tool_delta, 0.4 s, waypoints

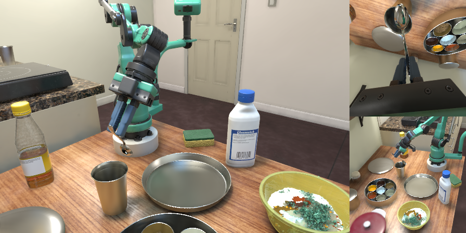R -108 188 400, -39 80 -45, 91 25 -33, 7. Camera 396, -1 39 92, 100 2 0

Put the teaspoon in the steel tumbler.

R492456500515470546493
